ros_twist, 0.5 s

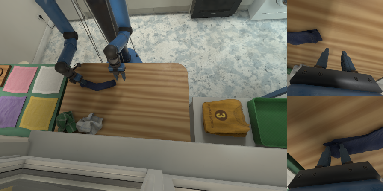R 447 -134 157, 1 4 -100, 24 97 4, 31. L 444 200 239, 24 -1 -97, 1 100 0, 41. Base. Camera 828 481 1028, -31 -13 -94, -7 99 -12

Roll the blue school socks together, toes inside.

right_twist: {linear: {x: 0.000, y: 0.000, z: -0.011}, angular: {x: 0.00, y: 0.00, z: 0.00}}
right_gripper: {position: 0.031}
left_twist: {linear: {x: 0.000, y: 0.000, z: 0.000}, angular: {x: 0.00, y: 0.00, z: 0.00}}
left_gripper: {position: 0.041}
cmd_vel: {linear: {x: 0.000, y: 0.000}, angular: {z: 0.000}}
